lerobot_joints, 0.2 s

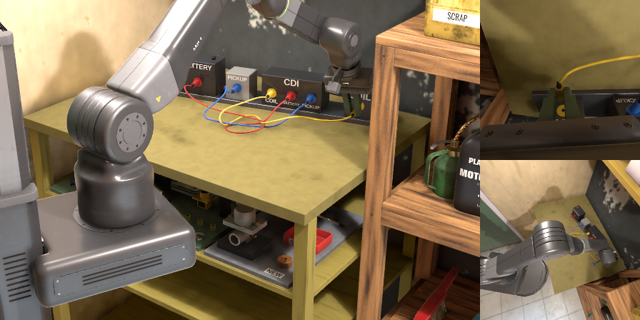R joints -21 61 59 3 39 -21, 754 208 59, 33 16 -93, -63 78 -8, 11. Torso joints 480. Base. Camera -347 -1293 811, 42 80 -43, 89 -46 -1
{"j1.pos": -21.2, "j2.pos": 61.0, "j3.pos": 58.7, "j4.pos": 3.2, "j5.pos": 38.8, "j6.pos": -20.7, "grip.pos": 10, "t1.pos": 480.0, "forward.pos": 0.0, "left.pos": 0.0, "turn_left.pos": 0.0}

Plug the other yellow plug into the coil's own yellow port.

{"j1.pos": -21.6, "j2.pos": 62.3, "j3.pos": 55.9, "j4.pos": 2.9, "j5.pos": 40.3, "j6.pos": -20.1, "grip.pos": 0, "t1.pos": 480.0, "forward.pos": 0.1, "left.pos": 0.1, "turn_left.pos": 0.0}
